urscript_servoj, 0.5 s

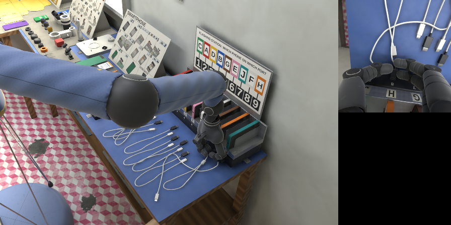R joints 95 62 -119 86 -63 2 19, 759 -615 22, 5 -1 -100, -10 100 -2, 4, tips 0 -15 158, 15 6 158, -15 16 160. Torso joints 717. Base. Camera 107 -1206 1001, 45 60 -66, 81 -59 1
servoj([1.6591, 1.0795, -2.0829, 1.4983, -1.1019, 0.0329, 0.3279])
rq_move(248)
set_thumb([0.000, -0.015, 0.158])
set_index([0.015, 0.006, 0.158])
set_middle([-0.015, 0.016, 0.160])
set_torso([0.717])
set_base([0.000, 0.000, 0.0000])

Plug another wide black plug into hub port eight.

servoj([1.6576, 1.0739, -2.0816, 1.4890, -1.1015, 0.0360, 0.3252])
rq_move(255)
set_thumb([0.000, 0.000, 0.149])
set_index([0.015, -0.003, 0.153])
set_middle([-0.015, 0.001, 0.153])
